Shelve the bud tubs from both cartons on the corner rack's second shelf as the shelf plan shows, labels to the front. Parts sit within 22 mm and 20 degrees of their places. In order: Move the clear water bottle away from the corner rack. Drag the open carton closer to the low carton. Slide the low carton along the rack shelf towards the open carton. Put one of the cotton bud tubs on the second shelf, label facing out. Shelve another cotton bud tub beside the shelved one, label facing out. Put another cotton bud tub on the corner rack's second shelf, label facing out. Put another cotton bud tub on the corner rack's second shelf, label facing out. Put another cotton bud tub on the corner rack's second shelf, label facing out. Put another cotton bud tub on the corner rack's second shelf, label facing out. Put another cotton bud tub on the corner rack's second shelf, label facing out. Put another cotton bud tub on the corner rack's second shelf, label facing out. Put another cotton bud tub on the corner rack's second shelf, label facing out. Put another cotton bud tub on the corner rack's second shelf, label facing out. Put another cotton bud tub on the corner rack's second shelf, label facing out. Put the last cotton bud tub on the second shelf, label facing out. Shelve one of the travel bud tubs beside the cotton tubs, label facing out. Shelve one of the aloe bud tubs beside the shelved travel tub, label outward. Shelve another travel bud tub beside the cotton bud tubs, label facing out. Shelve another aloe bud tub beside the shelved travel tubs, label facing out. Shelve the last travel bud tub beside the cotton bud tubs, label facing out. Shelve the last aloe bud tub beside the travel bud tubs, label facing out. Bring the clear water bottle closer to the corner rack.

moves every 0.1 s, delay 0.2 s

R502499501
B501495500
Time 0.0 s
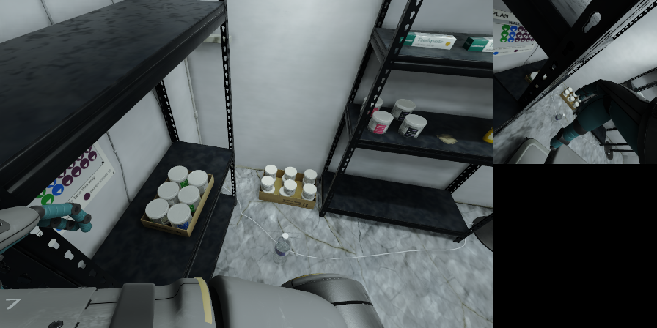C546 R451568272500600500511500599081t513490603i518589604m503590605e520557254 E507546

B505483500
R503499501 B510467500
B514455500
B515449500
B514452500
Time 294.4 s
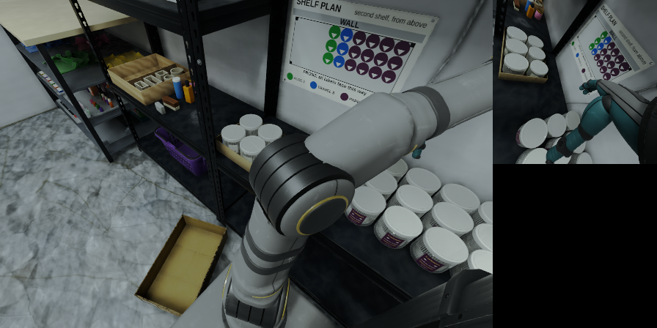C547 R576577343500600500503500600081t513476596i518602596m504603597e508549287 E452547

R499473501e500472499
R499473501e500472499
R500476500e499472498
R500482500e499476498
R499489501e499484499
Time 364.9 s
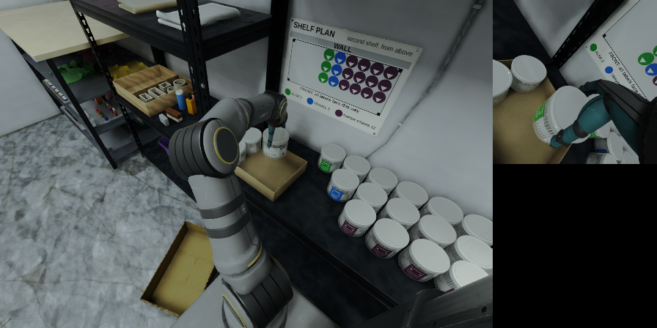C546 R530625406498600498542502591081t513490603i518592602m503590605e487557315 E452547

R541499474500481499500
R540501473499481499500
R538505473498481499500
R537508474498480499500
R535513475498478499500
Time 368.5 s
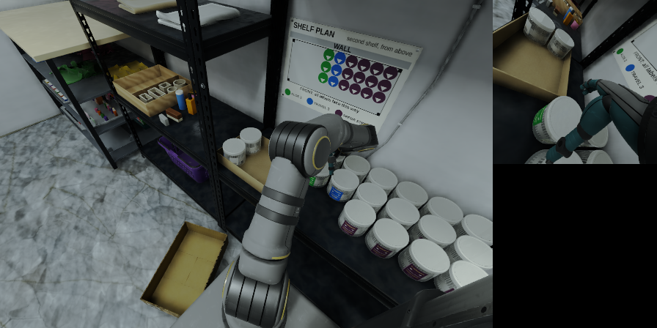C547 R567643393500600500463500593081t513476596i518605594m503603598e524564325 E452547

hold
hold
R484493507500498500500
R467487514500496500500
R446480522500494500500
R434477526500493500500
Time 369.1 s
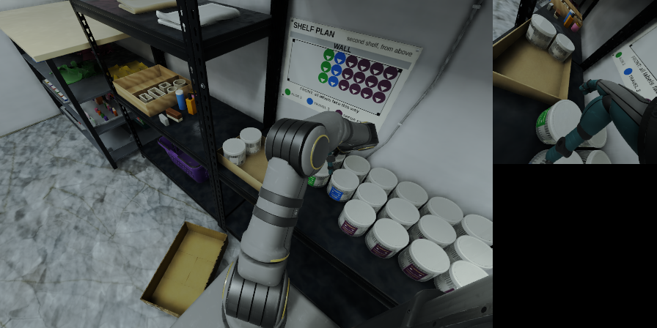C547 R566641391500600499463500593081t513476596i518602596m503603597e522562324 E452547

R426477529500493500500
R423480531500492500500
R421486532500492500500e471497500
R420491532501492500500e472502505
R420498532501492500500
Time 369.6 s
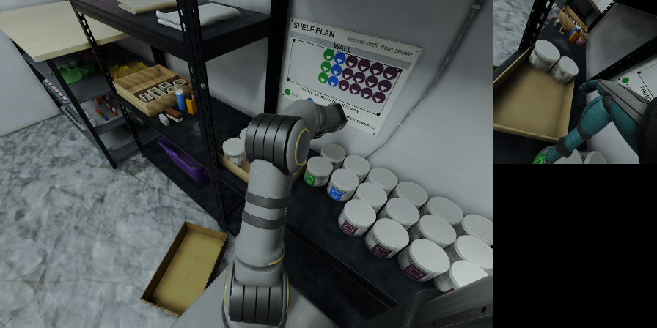C547 R541633402500600499455501589081t513476596i518602596m503603597e513557321 E452547

R420503532500492500500
R421509531500492500500
R423514530500492500500
R433515526501493501500
R446514521501494501500
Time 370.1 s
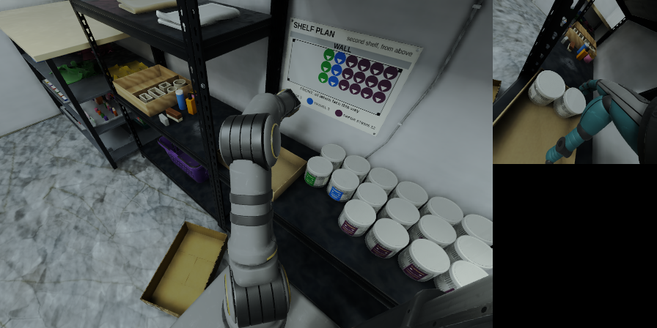C546 R511630412500600499445501583081t513476596i518602596m503603597e504558322 E452547

R465509513
hold
R493501503
R498500501500500500500
hold
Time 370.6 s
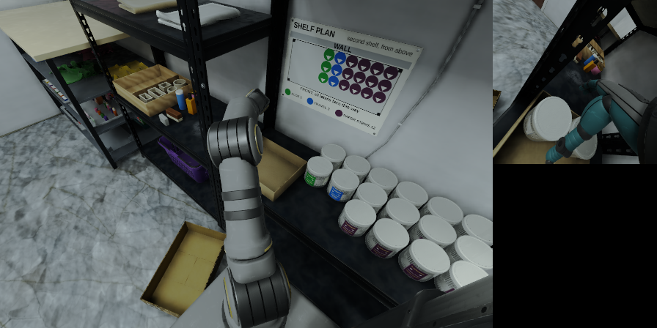C546 R491635420500600500439500579081t513476596i518602596m503603597e498564327 E452547

hold
hold
R500514500
R500528500
R500539500
R500541500
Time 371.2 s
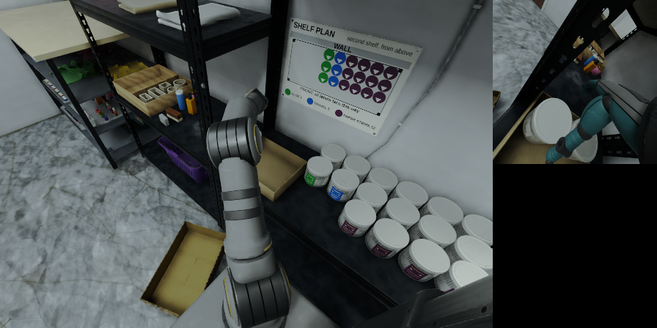C546 R490635420500600500439500579081t513476596i518602596m503603597e498564328 E452547

R500535500
R501528500t500503501i500498502m500496502
R500518500t500505503i500496503m500494504
Ri500495504
Ri500494504m500495503
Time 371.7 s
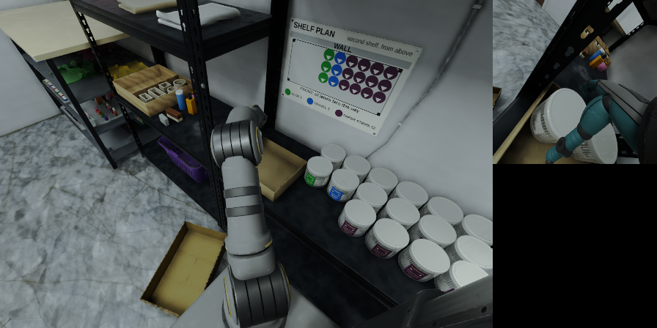C546 R491649420500600500439500579081t513476596i518602596m503603598e499569332 E452547

Rt500502501i500493504m500494503
R500500500t500503501m500494503
Ri500498501m500495503
Rt500502501m500495502
Rt500503502m500495501
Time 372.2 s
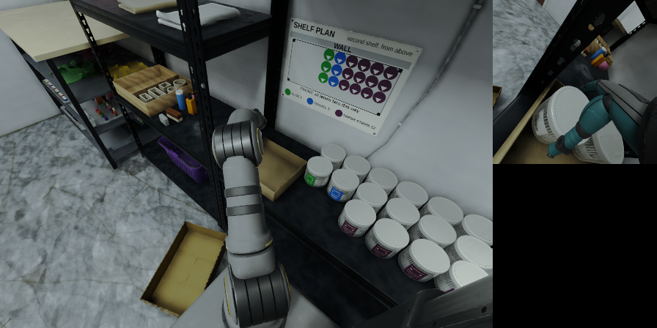C546 R491652420500600500439500579081t513482599i518594602m503593603e499570332 E452547

Rt500503502m500495500
Rt500505503m500495500
Ri500496501m500499500
Rt500509503i500492503m500497501
Rt500517504i500490504m500494501
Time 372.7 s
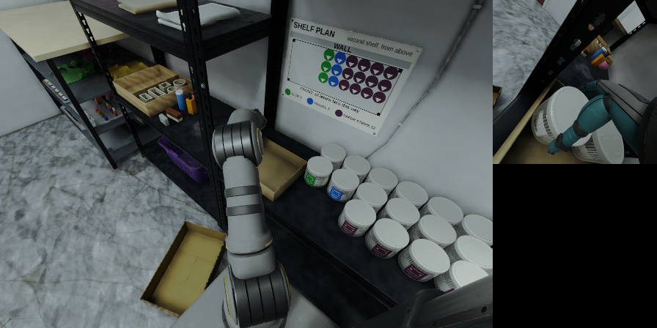C546 R491652420500600500439500579081t513485601i518594602m503588605e499570332 E452547

Rt500518504i500490503m500492501
hold
Ri499489503
Ri499491503m501492501
hold
R500497500
R500491500
R502482498
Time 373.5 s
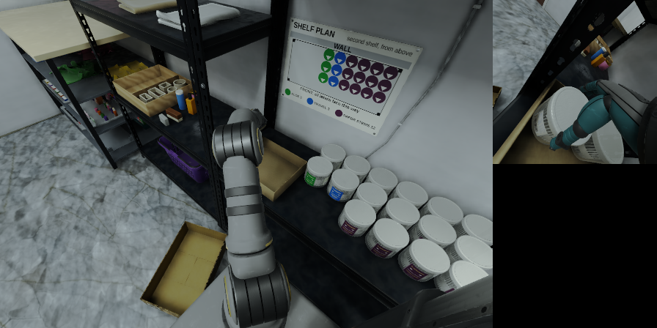C546 R491652420500600500439500579081t513489602i518592603m503588605e499570332 E452547

R507472494
R513466489
R518462484
R521462480t500512502i499489503
R524465478
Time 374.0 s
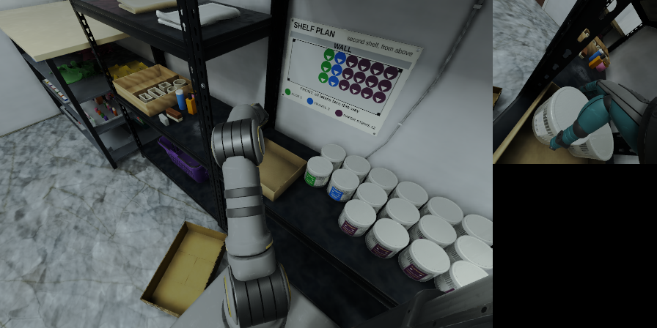C546 R492645419500600500439500579081t513489603i518592603m503588606e499566329 E452547

R521472481
R514483487
Rt498510502i498488504m501489501
hold
hold
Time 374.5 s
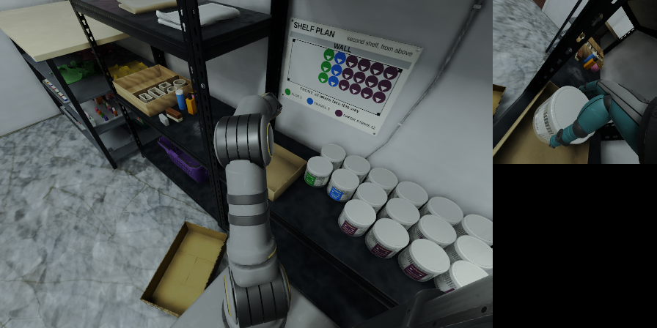C546 R500633412500600500439500579081t514491603i518593602m503590605e502558322 E452547

hold
R500499498500499500500e497500499
R506496485500494500500t497512502i499488503
R513492468500487500500
R522488449500480500500
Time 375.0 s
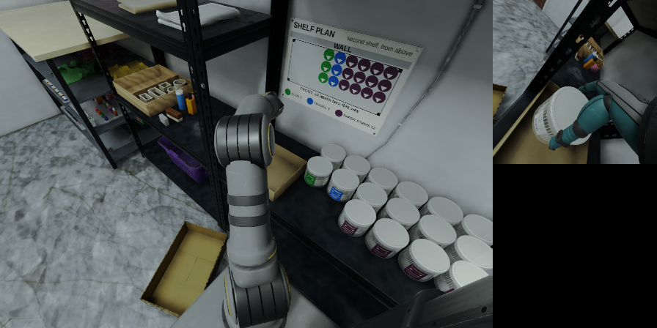C546 R501632411500600500439500579081t514489603i518592603m503588606e502557321 E452547

R528486436500474500500
R533486429500471500500
R538488427499470500500
R544493430499470500500
R551499435499471500500
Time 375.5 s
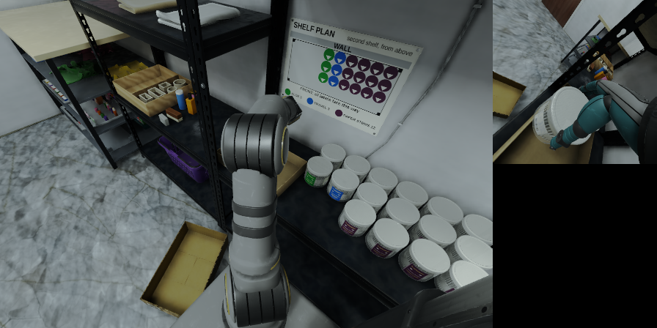C546 R509628393500600500421500561081t513489603i518591602m503589606e507550311 E452547

R559507444499473500500
R566515454499476500500
R571523465499480500500
R574528475499483500500
R575532481499486500500
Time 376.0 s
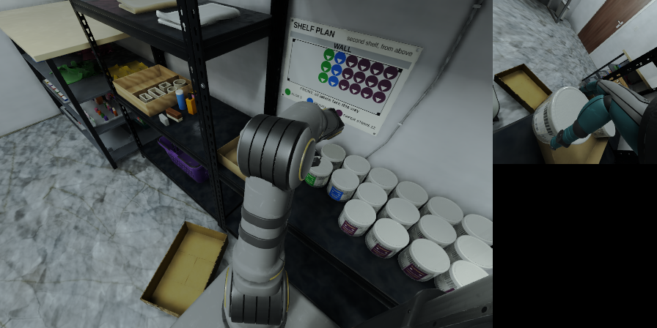C546 R529628369500600501404500527081t513489603i518592602m503589606e514548307 E452547

R573534486499488500500
R567534490500490500500
R559533494500493500500
R548530498t498510502m502489501
R538528501500498499500
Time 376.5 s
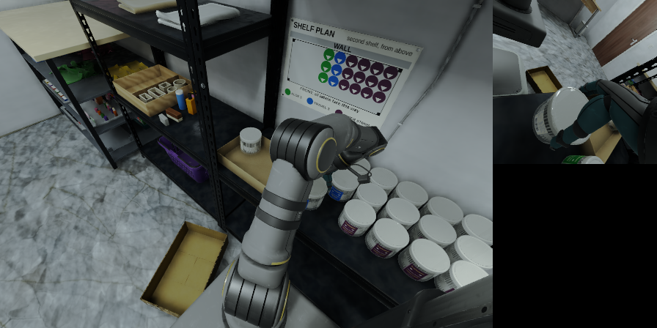C546 R558640361499600500400499508081t513489603i518592602m503589606e528560320 E452547

R527523503
R517519502
R509512502
R503506501
hold
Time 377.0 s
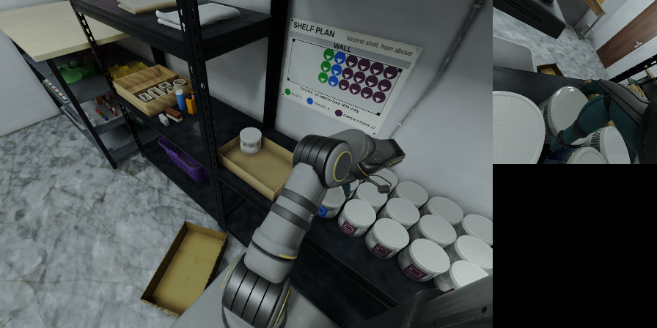C546 R573651361499600500400499504081t512489603i518591602m504589606e539573326 E452547

hold
Rt500508502i499492503m500492501
R500499500t500503501i500497501m500497500
Rt500499500i500500499m500501500
Rt500499500i500500499m500501499
Rt500499500i500502499m500502499
Ri500503499m500502499
Rt500497499i500506497m500506497
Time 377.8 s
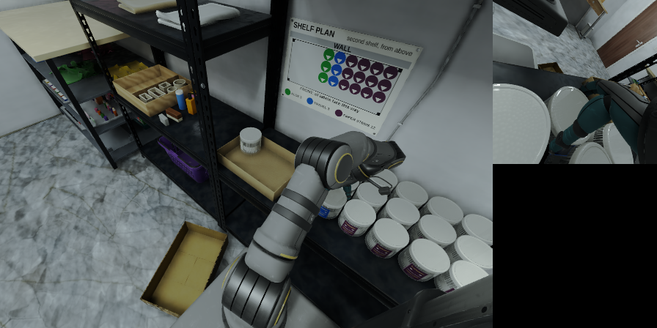C546 R574652361500600500400500504081t512485602i518592601m504590605e539574326 E452547

R499498501t501490494i500511493m500511493
R499490501t500492494i499508494m500509494e496497501
R498480500t500500499i499501499m500500499
R492471500t500500499i500503498m500501499
R484468499t500498498m500503498
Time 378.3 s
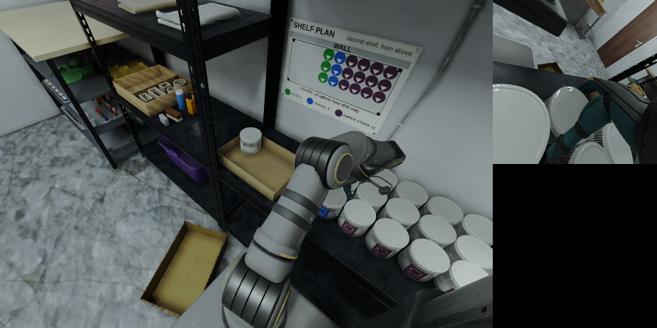C546 R574652361500600500400500504081t513478597i518603596m504600599e539574326 E452547

R478470499i500502499
R477475499i500498501
R483483499i500497502
hold
hold
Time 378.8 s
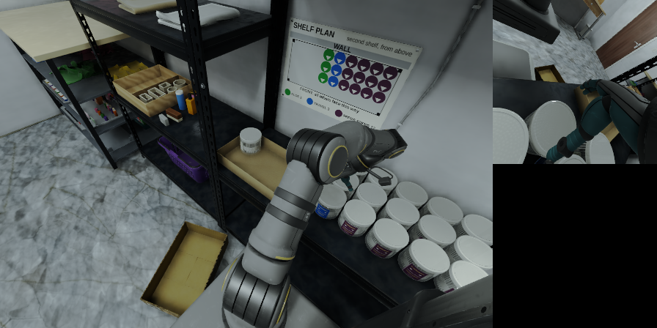C547 R568643362500600500400500505081t513476595i518604595m503603597e532568325 E452547

hold
hold
hold
R488493516499511499500
R476485532498521499500
R466478546497530498500
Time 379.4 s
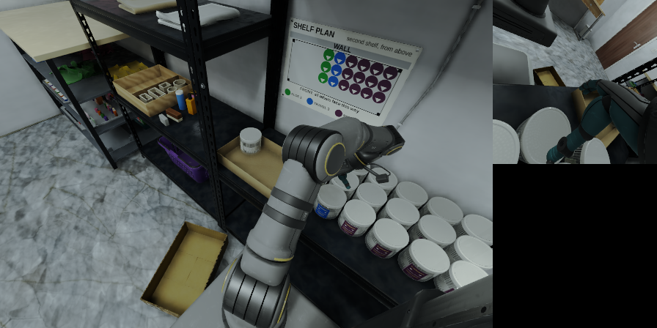C547 R565640362500600500400500505081t512476595i518602596m503603597e531566324 E452547

R462475552497534498500
R461474555497536498500
R460474556497536498500
R461476556497535498500
R462477555497535498500e472496502
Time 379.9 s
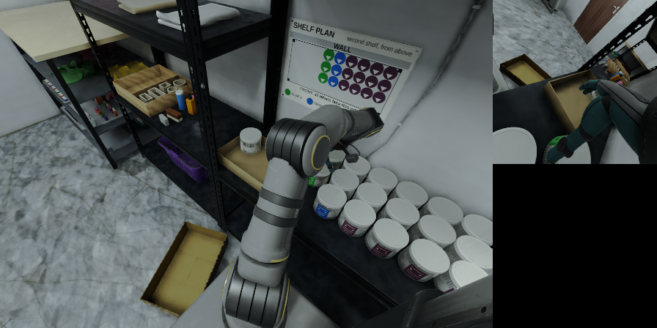C547 R553632380502600495410504544081t512476595i518602596m503603597e523562323 E452547

R462481554498534498500
R463484554498534498500
R464488553499534498500
R465492551499533499500
R465497549500533499500
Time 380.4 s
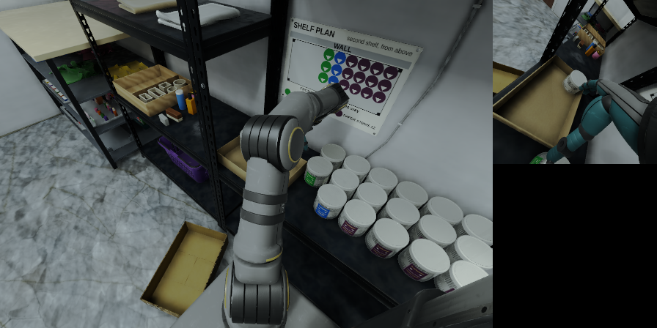C546 R539623399502599490439509579081t512476595i518602596m503603597e514558322 E452547

R466501547500532498500
R466505545501531498500
R467508543501530498500
R468511540502529498500
R468515538503529498500
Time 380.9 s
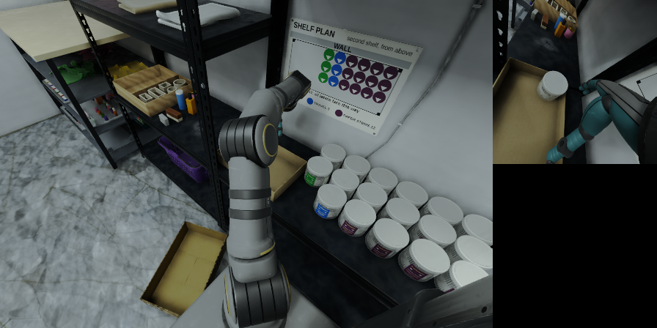C546 R526622418499599489479511597081t512476595i518602596m503603597e504563327 E452547

R469518535504528498500
R469521532505528498500
R468524530507527498500
R469525527508526497500
R476519519506519497500
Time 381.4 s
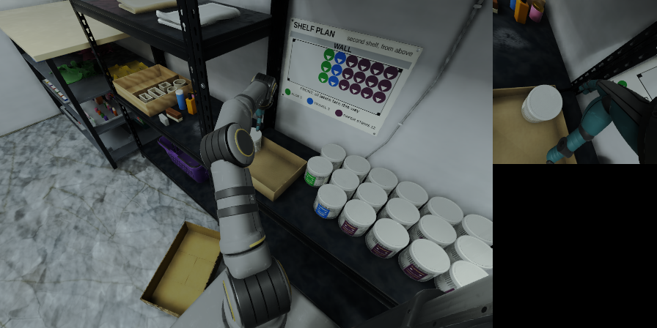C546 R514629433498600493518507598081t512476595i518602596m503603597e494573334 E452547

R486511511504511498500
hold
hold
hold
hold
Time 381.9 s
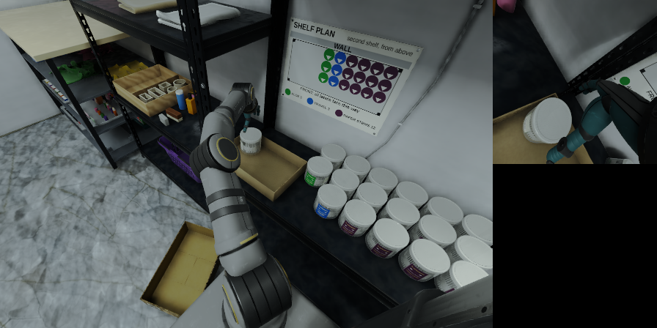C546 R507635439500600499538501593081t512476595i518602596m503603597e486583336 E452547

R500514499
R500528499e494510502
R500539499e493514503
R500541500
R500535500
R500528500t501502502i500498502m500497502
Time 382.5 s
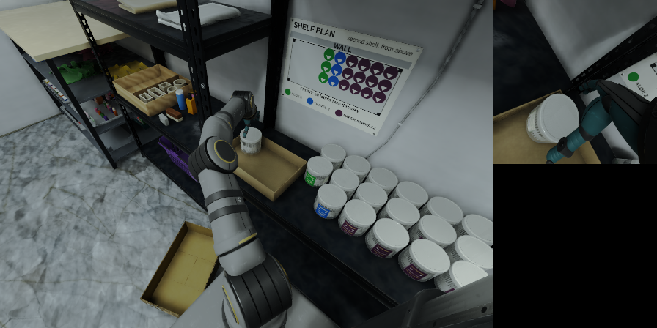C546 R507641439500600500538500593081t512476595i518602596m503603597e485585337 E452547

R500518500t501504503i500496503m500495503
Rt500504503i500495503m500495503
Rt500503502i500494504m500495503
R500501500t500502501i500495503m500496503
Rt500502501i500495503m500496503
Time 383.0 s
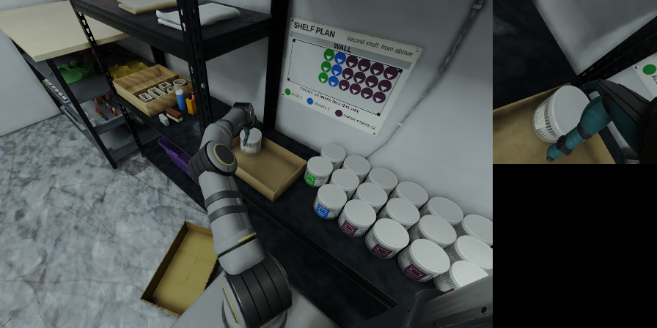C547 R506653441500600500538500592081t513479598i518598599m504599600e483591340 E452547

Rt500503501i500499500m500495503
Rt500503502m500495503
Rt500503502i500501499m500495502
Rt500503502m500495501
Rt500506503m500499500
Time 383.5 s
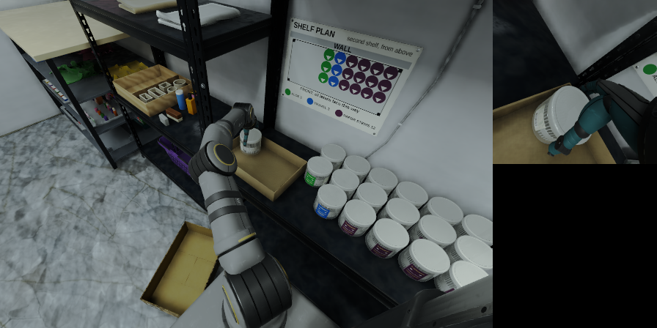C547 R506654441500600500538500592081t513483600i518595601m504592605e483591340 E452547

Rt500505502i500501500
Rt500507502i500497501m500498501
Rt500512503i500493503m500494501
Rt500515503i499489503m500491501
Rm500491501
Rt500513502m500491501
Ri500494502
hold
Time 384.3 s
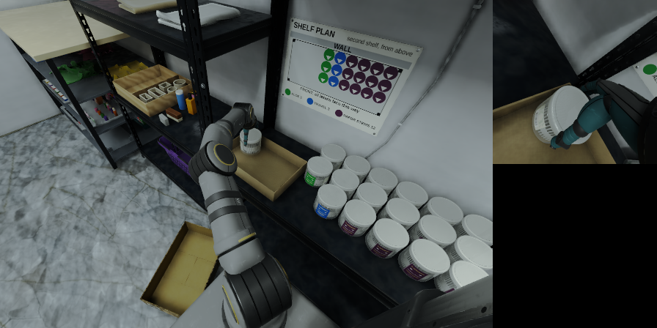C547 R506654441500600500538500592081t513490603i517591602m503590605e483591340 E452547

R500496500
R500490500
R500479500
R500466500
R500457500
R500454500
R500461500t498511502m501491501
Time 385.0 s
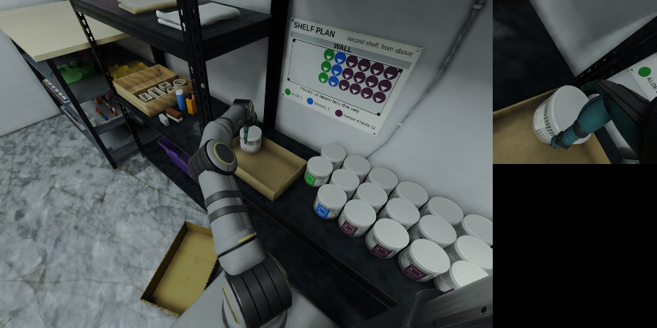C546 R507647439500600500538500593081t513491603i518592601m503590605e484587338 E452547

R501474500
hold
hold
hold
hold
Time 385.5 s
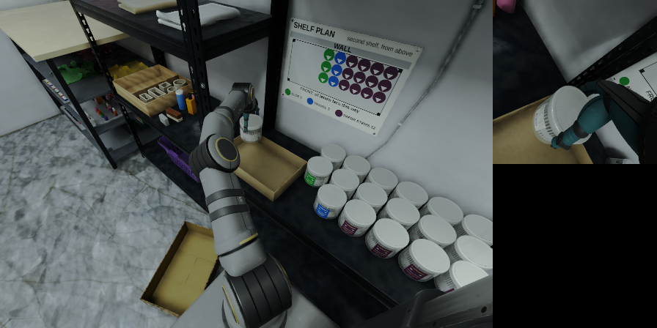C546 R507634439500600500538500593081t512491602i518592602m503590605e486583336 E452547

R505495498500492501500
R512490497500485501500
R519486495500478501500
R522485494500475501500t501511502
R523485492499473501500
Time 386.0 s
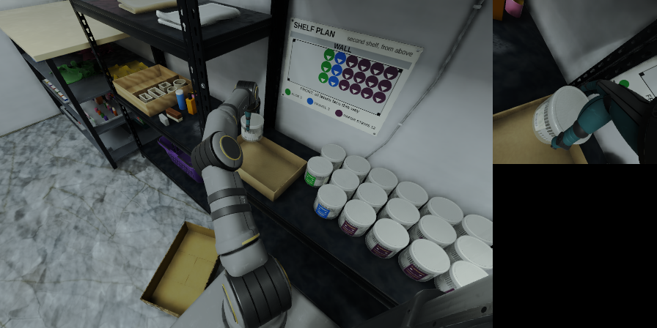C547 R507634440500600499533501595081t512491602i518592602m503590605e486582338 E452547

R523486490499472501500e530486497
R523487486500471500500
R523489483500470500500
R523491478500469500500
R524493474500468500500
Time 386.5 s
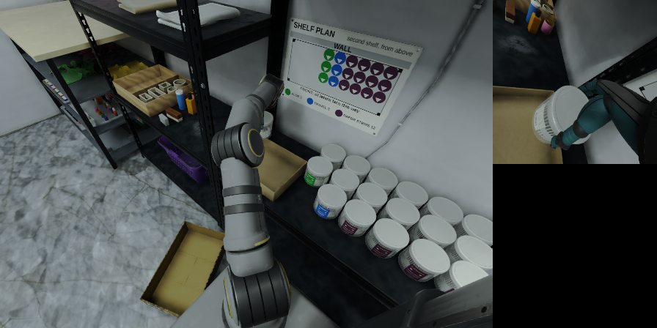C546 R517628435499600498497502600081t513491602i518592602m503590605e499574335 E452547

R524494469500467500500
R525496464500466500500
R525498459500464500500
R525499455500462500500
R526500450499460499500
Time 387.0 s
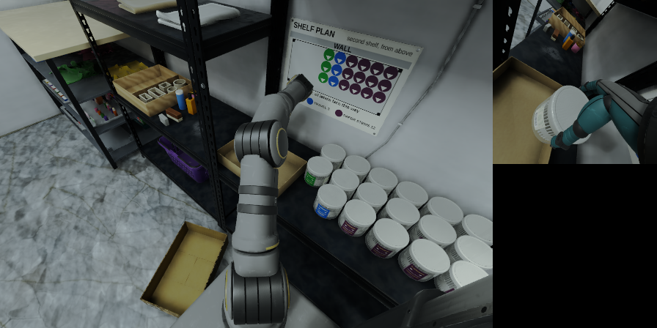C546 R527625423500600498451502587081t513491602i518592602m503589605e510569332 E452547

R526501446499459499500
R527502443499459499500t499511502i499494502m501490501
R528502441500459500500
R528502441500458500500
R530502441500458501500e514500495
